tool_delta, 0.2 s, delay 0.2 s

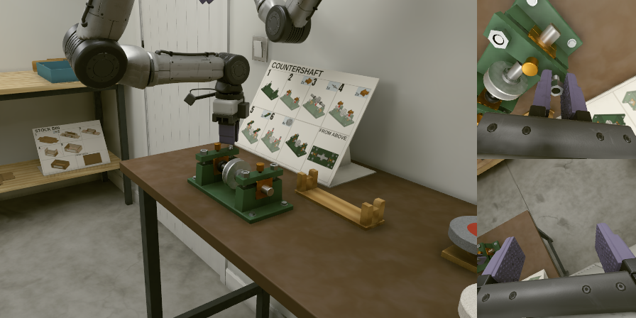R -109 -17 1451, -73 64 -21, -27 1 96, 94. L -19 321 1033, 0 100 -1, 34 1 94, 16. Base. Camera 437, 1 34 94, 100 -2 0

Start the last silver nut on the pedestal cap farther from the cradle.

R500500500 L499500502500500500484 B500500500
